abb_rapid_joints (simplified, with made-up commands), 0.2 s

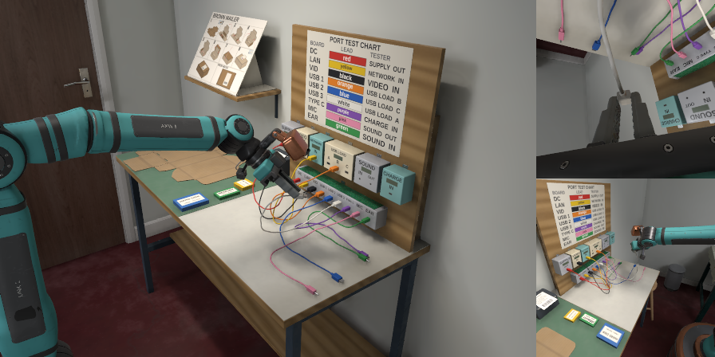R joints 6 -3 106 -44 50 67, 721 -184 222, 45 -58 -68, 79 62 0, 16. Base. Camera -30 -951 781, 58 68 -44, 76 -65 -1
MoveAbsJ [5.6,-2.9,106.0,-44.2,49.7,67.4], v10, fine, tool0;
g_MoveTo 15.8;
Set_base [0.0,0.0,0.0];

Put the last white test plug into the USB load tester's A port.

MoveAbsJ [4.0,-0.5,102.6,-38.2,42.6,55.4], v300, fine, tool0;
g_MoveTo 0.0;
Set_base [-0.1,-0.1,0.0];
